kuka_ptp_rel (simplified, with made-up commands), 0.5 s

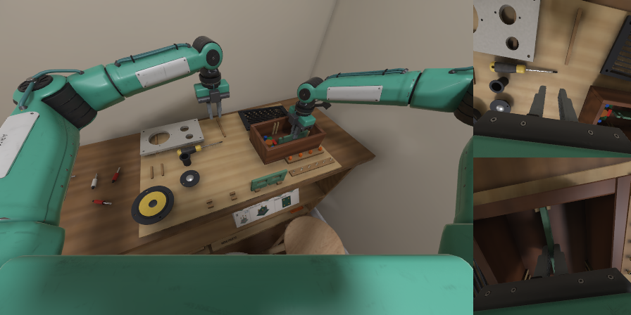R joints 107 38 -123 87 105 -68 113, 659 -260 54, 0 0 -100, -94 -35 0, 8. L joints 94 24 -87 83 93 -95 81, 649 82 169, 0 0 -100, 35 -94 0, 23. Torso joints 552. Base. Head 0 50. Camera 133 -1 538, 63 0 -77, 0 -100 0

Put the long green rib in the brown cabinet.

R: PTP_REL {A1 -0.04, A2 0.02, A3 0.02, A4 0.02, A5 -0.04, A6 0.09, A7 0.01}
R: GRIP(25.6)
